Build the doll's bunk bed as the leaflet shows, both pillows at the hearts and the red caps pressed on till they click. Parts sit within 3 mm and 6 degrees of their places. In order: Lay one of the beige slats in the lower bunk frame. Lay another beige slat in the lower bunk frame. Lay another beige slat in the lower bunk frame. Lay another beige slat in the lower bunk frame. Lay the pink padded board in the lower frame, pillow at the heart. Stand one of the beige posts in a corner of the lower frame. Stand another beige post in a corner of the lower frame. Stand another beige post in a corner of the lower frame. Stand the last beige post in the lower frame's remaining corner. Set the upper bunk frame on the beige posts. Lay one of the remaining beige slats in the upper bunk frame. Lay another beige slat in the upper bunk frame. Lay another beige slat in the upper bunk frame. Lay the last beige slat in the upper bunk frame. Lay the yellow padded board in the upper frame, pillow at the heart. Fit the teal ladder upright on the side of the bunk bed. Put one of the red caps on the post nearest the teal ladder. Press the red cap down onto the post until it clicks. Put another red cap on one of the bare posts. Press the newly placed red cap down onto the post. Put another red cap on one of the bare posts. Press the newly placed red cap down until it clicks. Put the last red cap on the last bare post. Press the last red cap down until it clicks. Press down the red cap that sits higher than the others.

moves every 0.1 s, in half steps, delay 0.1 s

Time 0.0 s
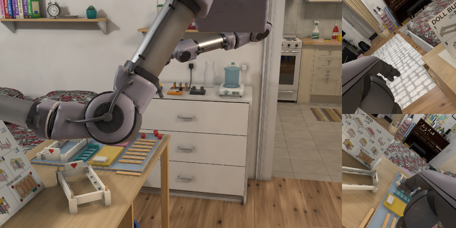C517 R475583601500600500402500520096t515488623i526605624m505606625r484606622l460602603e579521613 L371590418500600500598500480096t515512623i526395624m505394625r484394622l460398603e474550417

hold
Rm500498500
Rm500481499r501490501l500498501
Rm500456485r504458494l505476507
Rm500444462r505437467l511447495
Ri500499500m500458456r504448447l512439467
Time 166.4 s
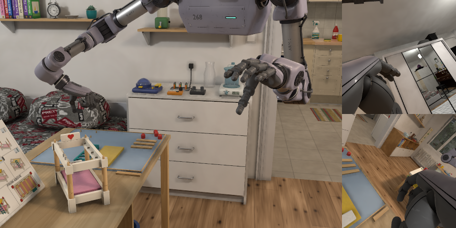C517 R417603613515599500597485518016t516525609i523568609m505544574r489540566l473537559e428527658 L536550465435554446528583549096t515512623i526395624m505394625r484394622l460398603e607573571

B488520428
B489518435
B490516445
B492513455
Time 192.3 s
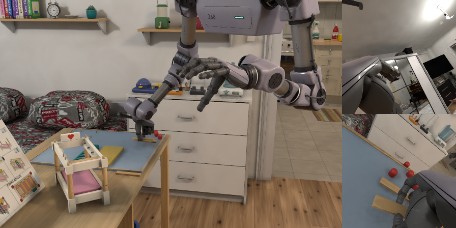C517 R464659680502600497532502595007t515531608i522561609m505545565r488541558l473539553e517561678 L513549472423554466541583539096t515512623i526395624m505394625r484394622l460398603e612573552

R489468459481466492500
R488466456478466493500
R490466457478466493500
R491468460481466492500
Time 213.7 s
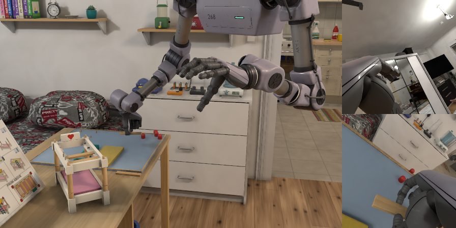C517 R448649673505600494531504595007t515530608i522560609m505544564r488542557l472539552e505560677 L513549472423554466541583539096t515512623i526395624m505394625r484394622l460398603e612573553

R425468421495490497500
R427468418495488497500
R432470418495490497500
R433470417494490498500
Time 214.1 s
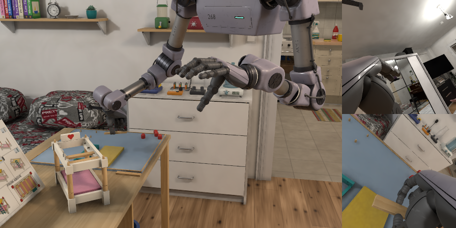C517 R431642655509599491523507597007t515530608i522560609m505544564r488542557l472539552e492566661 L513549472423554466541583539096t515512623i526395624m505394625r484394622l460398603e612573553

R435468418494490498500
R434466415497490498500
R437462415497490498500
R441458415495488497500
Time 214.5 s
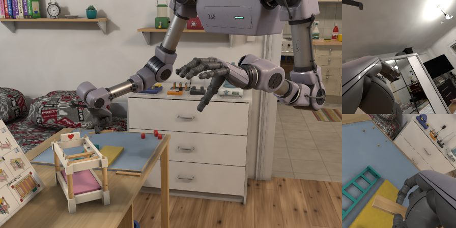C517 R418635637511599488517510598007t515530608i522560609m505544564r488542557l472539552e482567644 L513549472423554466541583539096t515512623i526395624m505394625r484394622l460398603e612573553

R446452416494488498500
R451448415494488498500
R457446413495488497500
R459444413495486497500
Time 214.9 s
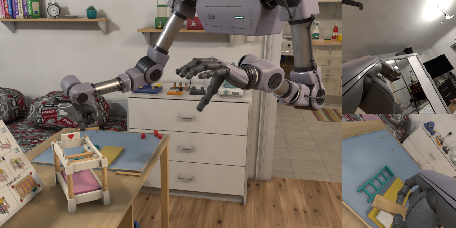C517 R409626622514598485509514599007t515530608i522560609m505544564r488542557l472539552e476565632 L513549472423554466541583539096t515512623i526395624m505394625r484394622l460398603e612573553

R465446412495486497500
R476450407493484496500
R487460397492484497500
R498474395492482497500
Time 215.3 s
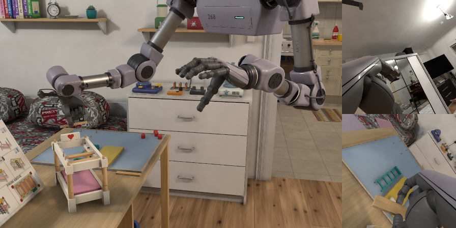C517 R401614600519597483498518598007t515530608i522560609m505544564r488542557l472539552e469558613 L513549472423554466541583539096t515512623i526395624m505394625r484394622l460398603e612573553

R512488392493482496500
R521502396495482497500
R534528417494482498500
R545550443494484498500
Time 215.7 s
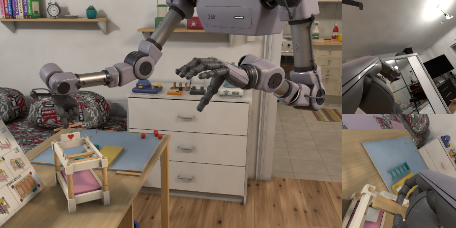C517 R404612581523595481488522597007t515530608i522560609m505544564r488542557l472539552e470555601 L513549472423554466541583539096t515512623i526395624m505394625r484394622l460398603e612573553

R545556472495488497500
R534546484497490498500
R516524494
hold
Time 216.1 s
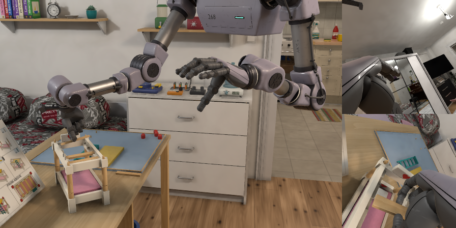C517 R412622573527594481479525594007t515530608i522560609m505544564r488542557l472539552e476558597 L513549472423554466541583539096t515512623i526395624m505394625r484394622l460398603e612573553

hold
hold
R500500500
R500502500
R498508499500502500500
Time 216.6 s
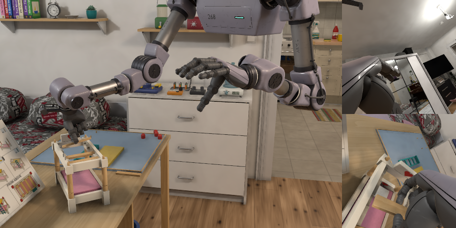C517 R413623573527594481478526594007t515530608i522560609m505544564r488542557l472539552e477558597 L513549472423554466541583539096t515512623i526395624m505394625r484394622l460398603e612573552

R497516498501504498500
R495516497
R495514497
R497512498
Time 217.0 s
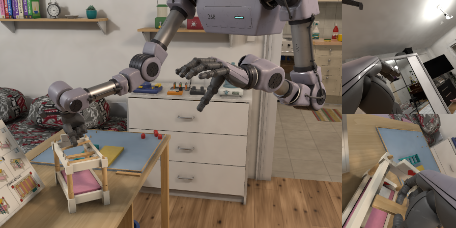C517 R412626572527594481480525595007t515530608i522560609m505544564r488542557l472539552e475556596 L513549472423554466541583539096t515512623i526395624m505394625r484394622l460398603e612573552

R497510498
R498510499496500507500
R502512501493500514500
R505514503491500518500
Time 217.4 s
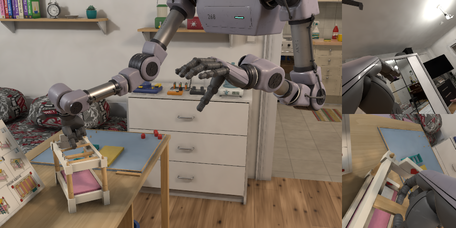C517 R412628572524595479479526594007t515530608i522560609m505544564r488542557l472539552e475556596 L513549472423554466541583539096t515512623i526395624m505394625r484394622l460398603e612573553

R505510503489500519500
R499504504493500514500
R499502504498500506500
R496502502507500504500
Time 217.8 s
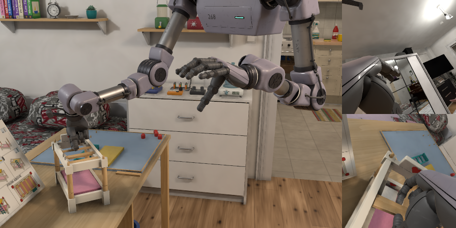C517 R412630572514595474476529593007t515530608i522560609m505544564r488542557l472539552e482562601 L513549472423554466541583539096t515512623i526395624m505394625r484394622l460398603e612573552

R500502500514500507500
R504504498521500509500
R502504497519500511500
R499502497513500506500
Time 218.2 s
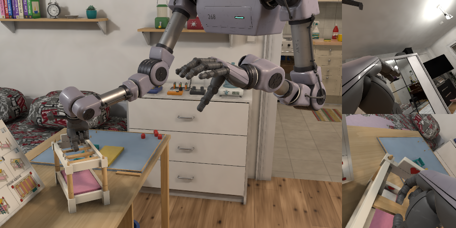C517 R412630573509598484475518595007t515530608i522560609m505544564r488542557l472539552e483561598 L513549472423554466541583539096t515512623i526395624m505394625r484394622l460398603e612573553

hold
hold
hold
Rt501503499i500497498
Rt500501500i500499500
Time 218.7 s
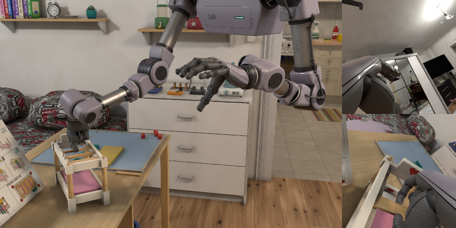C517 R412630573507599488475514596007t515530608i522560609m505544564r488542557l472539552e483560596 L513549472423554466541583539096t515512623i526395624m505394625r484394622l460398603e612573552

Rt500499500i500501500
hold
Rt500499500i500501500
Rt500499500i500501500
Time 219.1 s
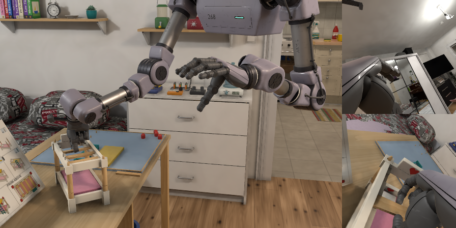C517 R412630573507599487475514596009t515529608i522561610m505544564r488542557l472539552e483560596 L513549472423554466541583539096t515512623i526395624m505394625r484394622l460398603e612573552

Rt500497500i500503500
Rt500495500i500506500m500499503r500499502l500499502
Rt501497500m500500506r500499505l500499504
Rt500499500m500499507r500498506l500498505
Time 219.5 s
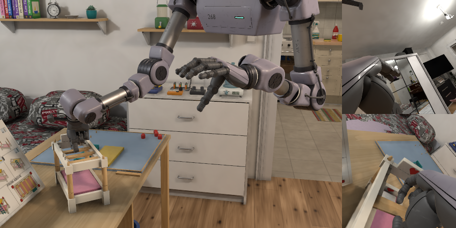C517 R412630573507599487475514596014t515526608i522564610m505544565r488542558l473539552e483560596 L513549472423554466541583539096t515512623i526395624m505394625r484394622l460398603e612573552

Rt500501500m500500506r500499506l500499505
Rt500501500m500500504
Rm500500503l500500502
Rr500500501
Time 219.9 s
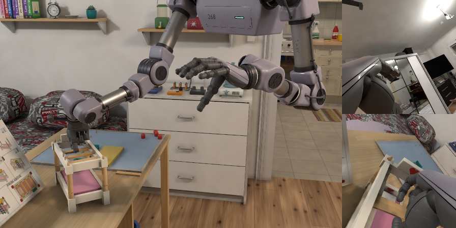C517 R412630573507599487475514596016t515525608i523568610m505544573r489540565l473537559e483560596 L513549472423554466541583539096t515512623i526395624m505394625r484394622l460398603e612573552

hold
R500498500
R500488500
R500476500
R500468500
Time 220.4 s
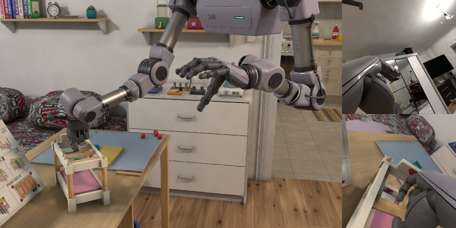C517 R412628573507599487475514596015t515525608i523568610m505543574r489540566l473537559e483561596 L513549472423554466541583539096t515512623i526395624m505394625r484394622l460398603e612573552

R500470500
R500482500
hold
R500500500500500500500
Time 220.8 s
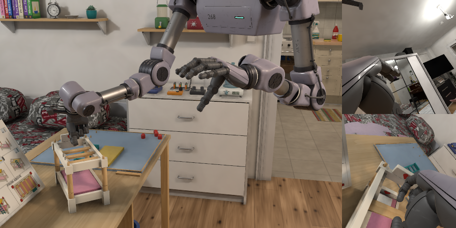C517 R412624573507599487475514596015t515525608i523568610m505543574r489540566l473537559e484561597 L513549472423554466541583539096t515512623i526395624m505394625r484394622l460398603e612573552

hold
R499496497t500498500i500502500
R503478488502502501500t500495500i500505500
R511458476504506501500t500491502i501508500
R538448479506508499500t500490503i501510503
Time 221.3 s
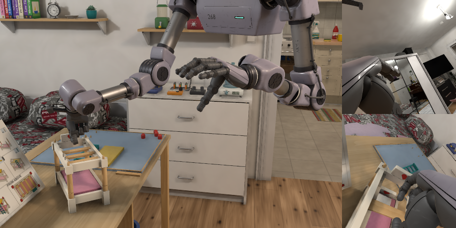C517 R412621571507599488475513596020t515522608i523571610m505543574r489540566l473537559e484561596 L513549472423554466541583539096t515512623i526395624m505394625r484394622l460398603e612573552

R565450496507510500500t500490506i501511507
R583476527509510501500t500489511i501510511
R584500551510510499500t500490512i501511512
R570524571508508498500t500493509
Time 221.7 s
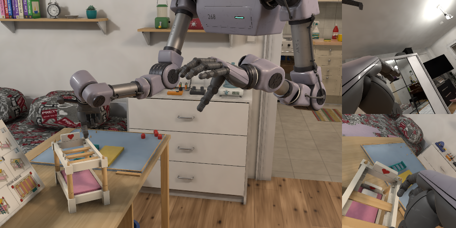C517 R425613573505600493482508598040t515509618i524585620m505543574r489540566l473537559e493564595 L513549472423554466541583539096t515512623i526395624m505394625r484394622l460398603e612573552

R551540582507508500500
R538550588507508500500
R528556588507508500500t500499500
R511560584509508501500t500498500
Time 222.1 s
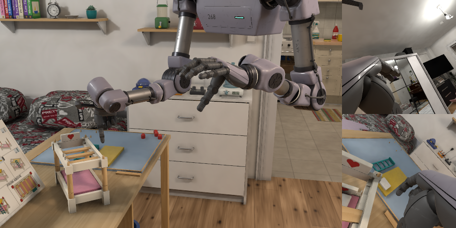C517 R436623592505600498488503599048t515504624i524590625m505543574r489540566l473537559e506572611 L513549472423554467541583539096t515512623i526395624m505394625r484394622l460398603e612573552

R499560584512510501500
R501558585512512501500
R511554584512512501500
R527550575511512502500
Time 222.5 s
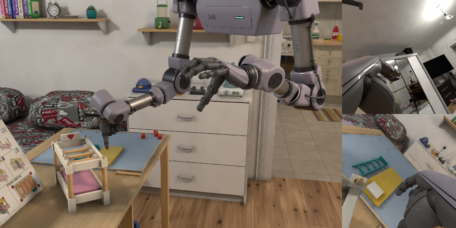C517 R436635610504600505496495600050t515502624i524590625m505543574r489540566l473537559e505574622 L513549472423554466541583539096t515512623i526395624m505394625r484394622l460398603e612573552

R537550568511510502500
R534544547508508503500
R523538530
R510524514503502499500
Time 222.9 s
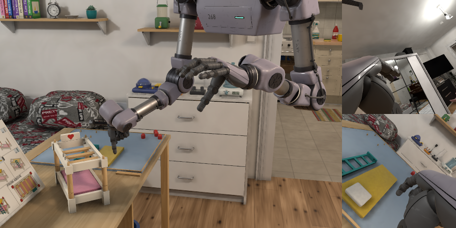C517 R442643620503599510502490599050t515502624i524590625m505543574r489540566l473537559e508575627 L513549472423554466541583539096t515512623i526395624m505394625r484394622l460398603e612573552

R503510507
hold
hold
B500501502
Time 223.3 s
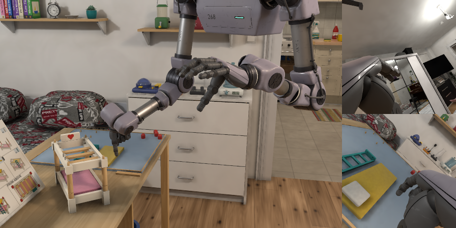C517 R443646622504599511502489599050t515502624i524590625m505543574r489540566l473537559e508575628 L513549472423554466541583539096t515512623i526395624m505394625r484394622l460398603e612573552

B499509511
B498524528
B496538545
B495544553
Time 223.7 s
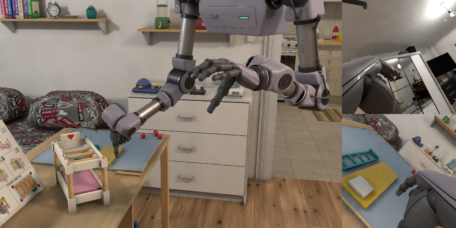C517 R445645612503599512497489599050t515502624i524590625m505543574r489540566l473537559e510575623 L523550467425554463539583541096t515512623i526395624m505394625r484394622l460398603e616573552

B495541548
B497527531
hold
hold
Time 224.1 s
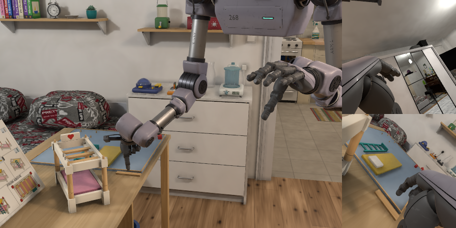C517 R457646588502599512486489598050t515502624i524590625m505543574r489540566l473537559e520575605 L551549453430554454534583545096t515512623i526395624m505394625r484394622l460398603e635573548

hold
hold
hold
hold
